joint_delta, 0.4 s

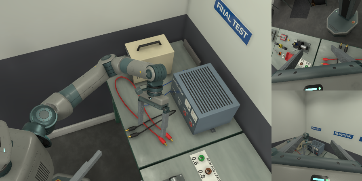R joints 86 21 -19 128 -103 79 40, 466 7 582, 40 91 -7, 91 -41 -6, 128. L joints 68 66 -40 108 -66 98 -81, 520 334 224, 3 -53 -85, -79 51 -35, 128. Torso joints 605. Base. Camera 559 -203 1250, -11 57 -81, 98 18 -1

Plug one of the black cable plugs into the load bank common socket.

R502500500498501500500500 L613507322479508553390500 T499 B500500500
